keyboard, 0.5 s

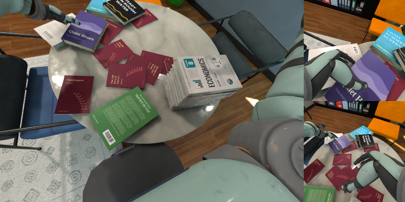R 38 96 311, -39 77 -51, -26 44 86, 41, tips 13 3 104, 13 75 105, 5 37 63. L -274 333 455, 72 61 33, 66 -47 -58, 41, tips 12 -3 104, 13 -76 105, 5 -37 62. Base. Head -24 49. Camera 1136, 13 93 36, 99 -14 0

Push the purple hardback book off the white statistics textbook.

L> d1 f2 s23
